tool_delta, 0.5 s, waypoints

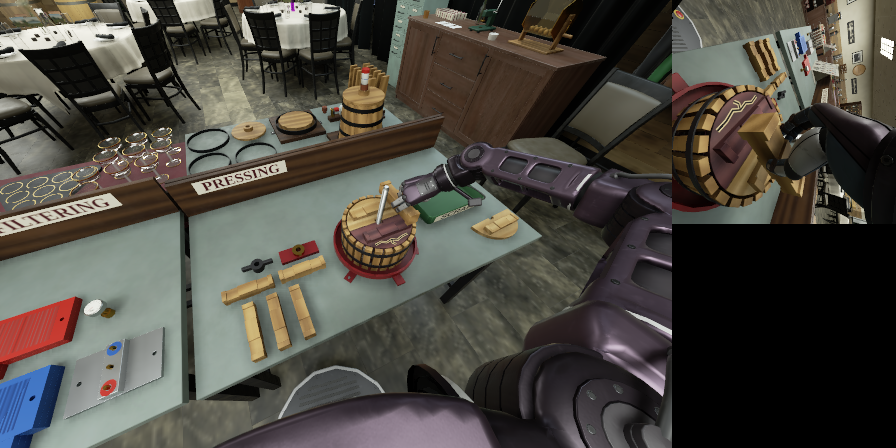R 183 454 425, -19 88 43, -92 0 -40, 26, tips 13 18 105, 21 57 105, 6 57 105, -8 35 47, -18 35 43. Base. Head -14 52. Camera 1446, 0 78 62, 100 0 0

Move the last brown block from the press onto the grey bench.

R573510425500499500485t502524493i498488497m499488496r500499501l500500500 B500500500
